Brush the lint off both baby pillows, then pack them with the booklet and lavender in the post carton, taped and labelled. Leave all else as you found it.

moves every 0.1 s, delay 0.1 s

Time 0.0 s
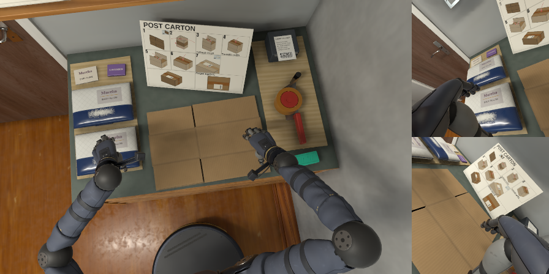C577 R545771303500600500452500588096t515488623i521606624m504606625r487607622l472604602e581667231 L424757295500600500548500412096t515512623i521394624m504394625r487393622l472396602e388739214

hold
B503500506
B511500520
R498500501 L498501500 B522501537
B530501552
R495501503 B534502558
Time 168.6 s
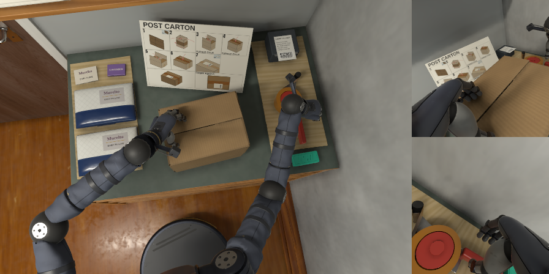C577 R597780343499600507599500514044t515517625i521576625m504576625r487577621l473579609e558763263 L479744312535594501482508402075t514499624i521409626m504409625r488406621l473407608e396710236

hold
L503507500499500500500
hold
hold
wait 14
R501517499500499500500t500503500i500497500m500497500r500497500l500498500
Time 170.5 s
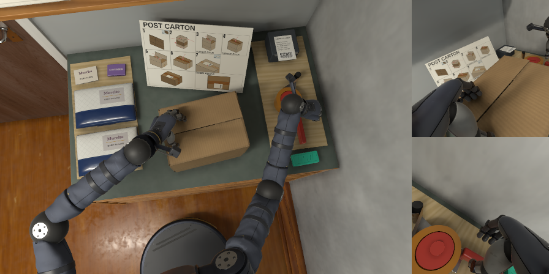C577 R597781343499600507599500513044t515517625i521576625m504576625r487577621l473579609e557763263 L479744312535594501482508402075t514499624i521409626m504409625r488406621l473407608e396710236

R501532498t500504499i500498500m500499500l500497500
R500533499500499500500t500511498i500495499m500498500l500497500
R500526500t500502500i500499500m500500501
R500523500t500507499i500496499m500498500
R501520500t500496501i500501500m500499500
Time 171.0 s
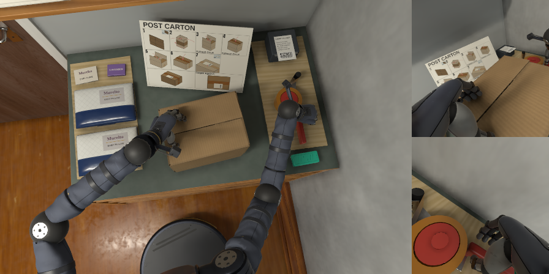C577 R597793342499600507599500515033t515525623i521572625m504574625r487574621l473576609e556768259 L479744312535594501482508402075t514499624i521409626m504409625r488406621l473407608e396710236

R501511501
R500505501i500502501
hold
Rt500504500i500497500m500496500r500496500l500497500
Rt500505500i500495500m500495500r500495500l500496500
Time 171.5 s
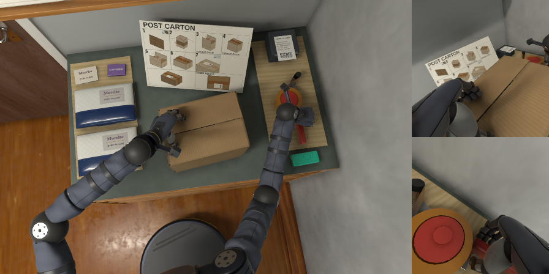C577 R597798342499600507599500515037t515521624i521573625m504573625r487574621l473576609e555769258 L479744312535594501482508402075t514499624i521409626m504409625r488406621l473407608e396710236

Ri500495500r500495500l500496500
Rt500504500i500495500m500495500r500495500l500496500
Rt500504500i500495500m500495500r500495500l500495500
Ri500495500m500495500r500495500l500495500
Rt500504500i500497500m500498500r500495500l500495500
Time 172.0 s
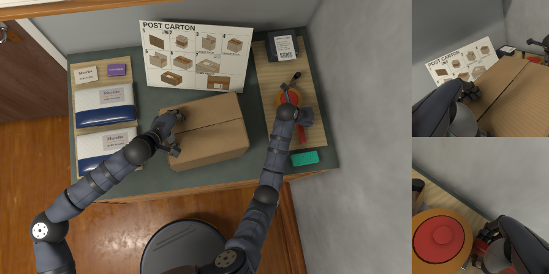C577 R597798342499600507599500515023t515528624i521566625m504566625r487567621l472570609e555769258 L479744312535594501482508402075t514499624i521409626m504409625r488406621l473407608e396710236

Rt500504500i500501500m500501500r500495500l500495500
Rt500505498i500496499m500498499r500495500l500494500
Rt501517494i500489497m500495498r501497499
Rt503528489i499484495m500492497r501495498
Rt503531487i499484494m500492497r501494498l501498499
